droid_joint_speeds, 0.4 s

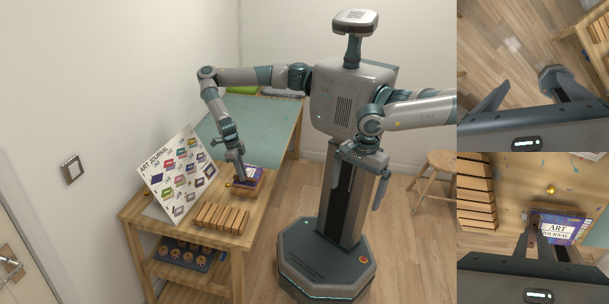R joints 89 55 -111 124 -90 63 -54, 446 -225 109, -13 23 -97, -87 -49 0, 21. L joints 141 53 -134 124 114 -75 56, 473 311 349, 0 0 -100, 0 -100 0, 128. Torso joints 769. Base. Camera 1237 648 1013, -53 -65 -55, -76 65 -4

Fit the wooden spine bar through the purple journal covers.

[-0.06, -0.01, -0.01, -0.03, -0.05, -0.04, -0.01, 0.91, 0.00, 0.00, 0.00, 0.00, 0.00, 0.00, 0.00, 0.00, 0.000, 0.000, 0.000, 0.000]
